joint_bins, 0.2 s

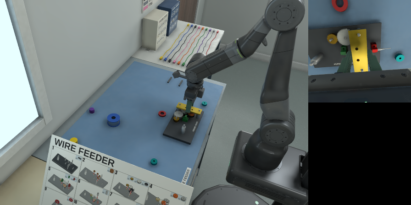R joints 0 24 111 0 45 0, 409 -65 922, 0 0 -100, 0 -100 0, 35. Torso joints 440. Base. Camera 253 843 1688, 26 -72 -64, -92 -39 7

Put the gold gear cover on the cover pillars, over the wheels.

129 129 128 128 127 127 56 128 128 128 128
